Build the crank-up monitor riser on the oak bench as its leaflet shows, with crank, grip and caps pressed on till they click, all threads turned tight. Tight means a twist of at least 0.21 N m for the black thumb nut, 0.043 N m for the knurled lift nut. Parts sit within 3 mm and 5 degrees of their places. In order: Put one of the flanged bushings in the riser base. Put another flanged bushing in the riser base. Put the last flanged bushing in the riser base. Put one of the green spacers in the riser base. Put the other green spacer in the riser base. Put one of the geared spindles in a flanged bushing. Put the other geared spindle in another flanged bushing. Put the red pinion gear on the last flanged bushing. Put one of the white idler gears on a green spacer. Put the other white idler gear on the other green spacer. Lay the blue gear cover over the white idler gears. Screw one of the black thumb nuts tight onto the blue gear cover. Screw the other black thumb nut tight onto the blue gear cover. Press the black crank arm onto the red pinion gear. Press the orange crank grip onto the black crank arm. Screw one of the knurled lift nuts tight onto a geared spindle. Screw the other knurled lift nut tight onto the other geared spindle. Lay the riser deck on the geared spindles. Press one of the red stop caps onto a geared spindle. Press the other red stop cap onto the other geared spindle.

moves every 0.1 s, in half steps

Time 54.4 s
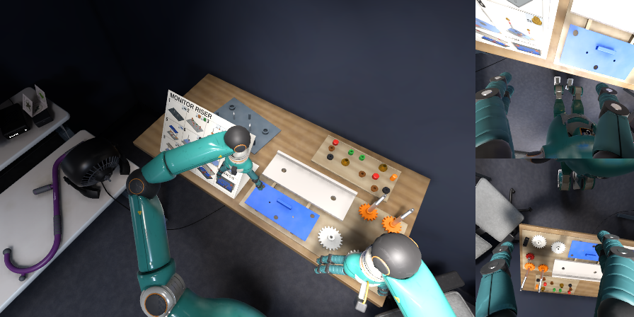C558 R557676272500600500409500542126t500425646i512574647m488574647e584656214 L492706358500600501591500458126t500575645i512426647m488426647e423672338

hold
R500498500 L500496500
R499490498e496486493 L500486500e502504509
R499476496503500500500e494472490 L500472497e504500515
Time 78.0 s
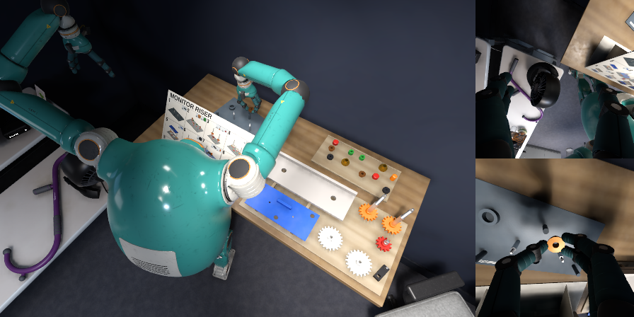C558 R505735467519598495590481461019t500482645i512518646m488517646e537660411 L360664455500600500596500473126t500575645i512426647m488426647e315641406

R412508567496478498500
R418510561497480499500
R430512551499482498500
R449512540499486498500
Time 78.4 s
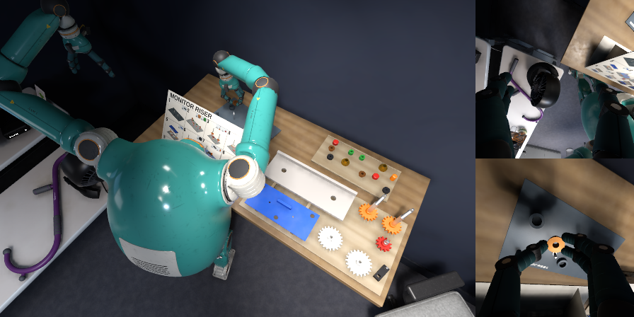C558 R488737480521598495595478476019t500482645i512518646m488517646e514666420 L360664455500600500596500473126t500575645i512426647m488426647e315641406

R469512526499492498500
R484512512502496499500
hold
hold
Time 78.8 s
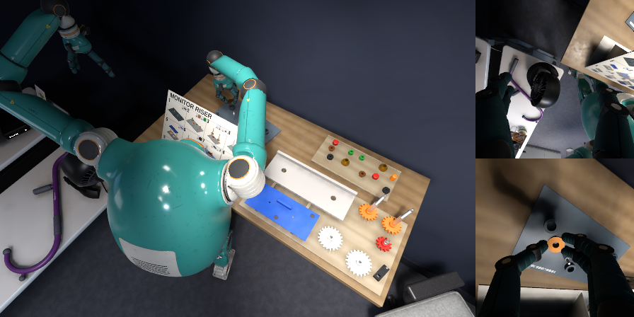C558 R483739484522597496595478480019t500482645i512518646m488517646e507669422 L360664455500600500596500473126t500575645i512426647m488426647e315641406

hold
hold
hold
Re491484501
Re482474501
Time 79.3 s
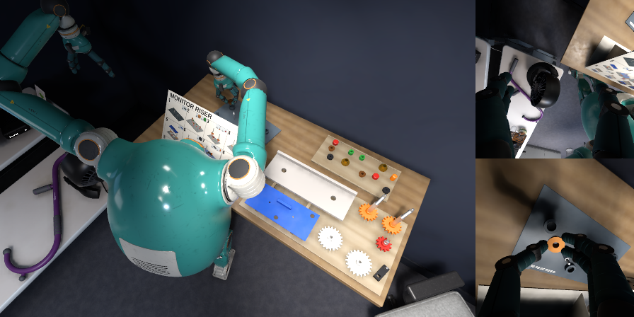C558 R483739484522597496595478479019t500482645i512518646m488517646e507668422 L360664455500600500596500473126t500575645i512426647m488426647e315641405

Re481474500
R499504498498500501500e479474501
Re479470501
hold
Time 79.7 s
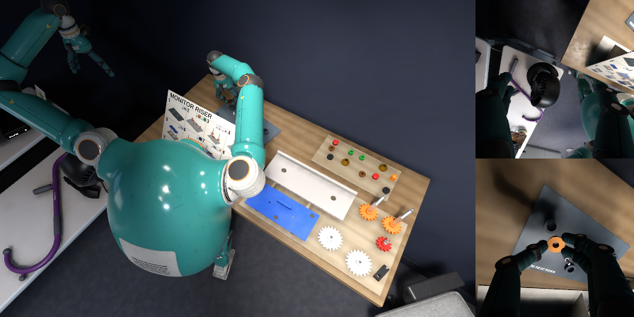C558 R483739484522598496595478480019t500482645i512518646m488517646e504663422 L360664455500600500596500473126t500575645i512426647m488426647e315641405

hold
R501498502
hold
R500500500
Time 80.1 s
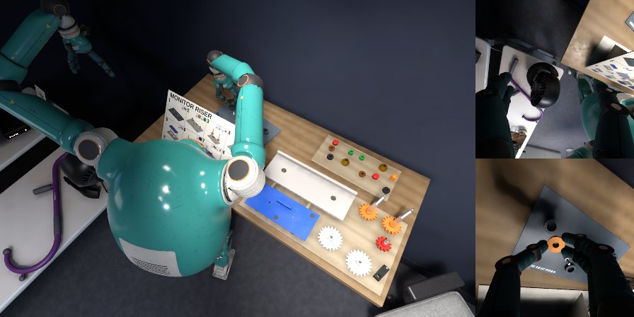C558 R483739484522598496595478480019t500482645i512518646m488517646e504663422 L360664455500600500596500473126t500575645i512426647m488426647e315641405

R500510500
R500522500
R500530500
R500528500
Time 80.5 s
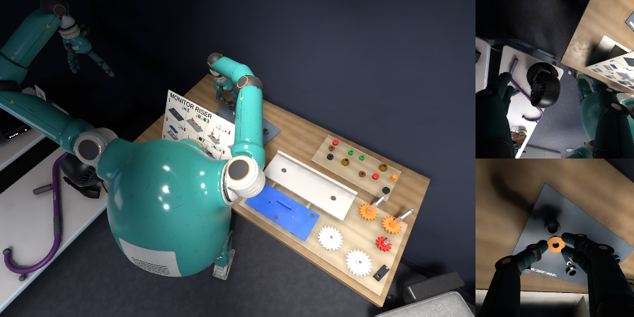C558 R483743484522598495595478480019t500482645i512518646m488517646e503666422 L360664455500600500596500473126t500575645i512426647m488426647e315641405

R500522500
R500514500
R500508500
hold
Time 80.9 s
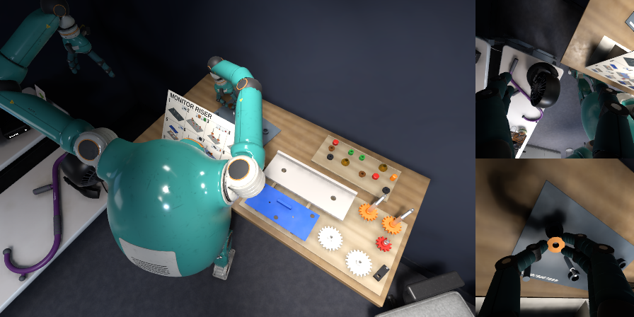C558 R483746484522598495595478480019t500482645i512518646m488517646e503668422 L360664455500600500596500473126t500575645i512426647m488426647e315641405

hold
hold
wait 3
R504502511499500494500
R508506521497500488500
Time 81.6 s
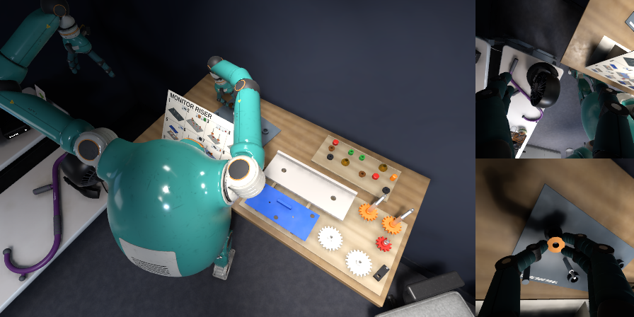C558 R484746486524597495595475480019t500482645i512518646m488517646e501669423 L360664455500600500596500473126t500575645i512426647m488426647e315641405

R504508519
R502506511
R502504503
R500506500
